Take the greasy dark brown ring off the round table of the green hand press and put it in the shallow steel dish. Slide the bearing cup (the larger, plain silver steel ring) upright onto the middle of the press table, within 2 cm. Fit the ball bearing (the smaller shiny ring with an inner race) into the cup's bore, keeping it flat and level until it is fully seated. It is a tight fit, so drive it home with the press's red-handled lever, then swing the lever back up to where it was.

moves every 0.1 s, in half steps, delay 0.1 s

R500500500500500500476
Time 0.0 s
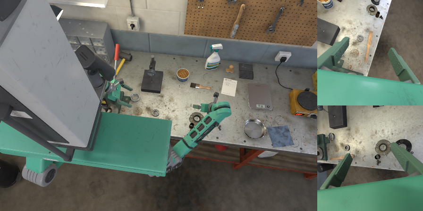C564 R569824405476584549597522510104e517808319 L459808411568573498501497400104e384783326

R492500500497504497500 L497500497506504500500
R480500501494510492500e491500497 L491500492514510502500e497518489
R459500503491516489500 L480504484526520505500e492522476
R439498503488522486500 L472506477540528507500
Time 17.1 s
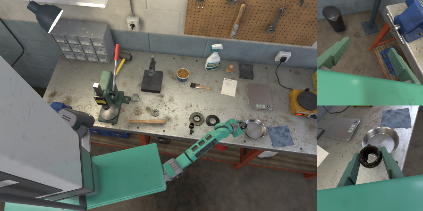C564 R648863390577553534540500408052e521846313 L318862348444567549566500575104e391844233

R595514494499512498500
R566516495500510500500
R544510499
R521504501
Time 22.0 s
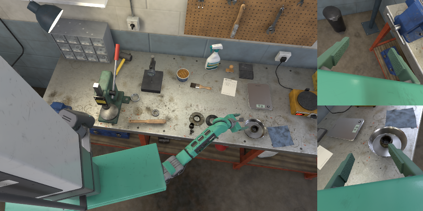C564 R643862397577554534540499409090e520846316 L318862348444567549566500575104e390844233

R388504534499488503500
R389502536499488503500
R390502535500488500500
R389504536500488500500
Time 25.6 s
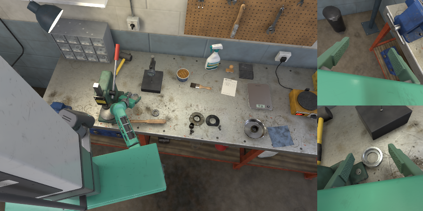C564 R455874453533558575592500460090e476848322 L318862348444567549566500575104e391844233

R500500500
R502506504
R503520510
R503534516
R503544521
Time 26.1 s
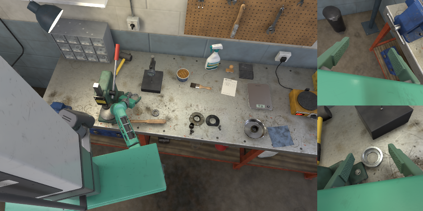C564 R455876454533558575592499460090e476847322 L318862348444567549566500575104e391844233

R504548518
R503542510
R502526504
hold
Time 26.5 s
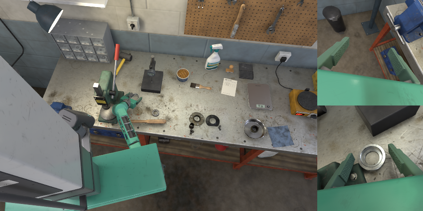C564 R456885458533558575592499460090e476847325 L318862348444567549566500575104e391844233

R500504500
hold
R502504499500500500460
R502504499500500500460
R502504499500500500460
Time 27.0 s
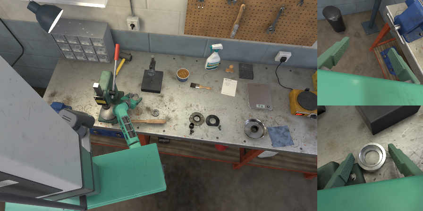C564 R456886458533557575592500460089e476847325 L318862348444567549566500575104e391844233

hold
R501502497497500499460
R502502495497500499460
R502504495499500498460
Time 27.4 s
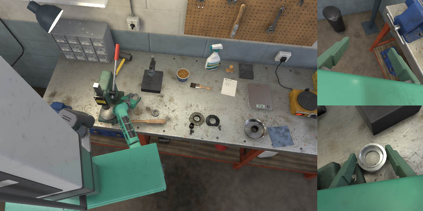C564 R456886458532557576592501460075e476847325 L318862348444567549566500575104e391844233

R502504495499500498490
R502504495499500498490
R502504495497500499490
hold
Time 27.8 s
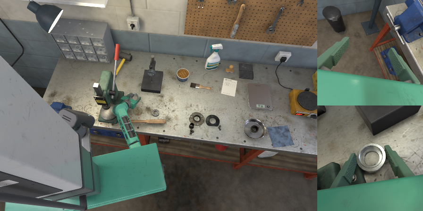C564 R456886458533557575592500460071e476847325 L318862348444567549566500575104e391844233

hold
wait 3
R503490492
R507474488
R511452472500498500500
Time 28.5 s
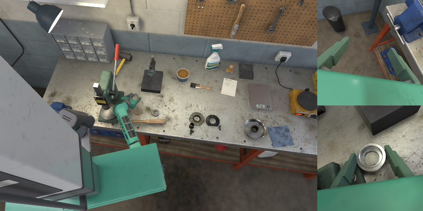C564 R456886458533557575592500460071e476847325 L318862348444567549566500575104e391844233

R515440457503496501500
R515444430502494499500
R514458409502492499500
R506466397500490500500
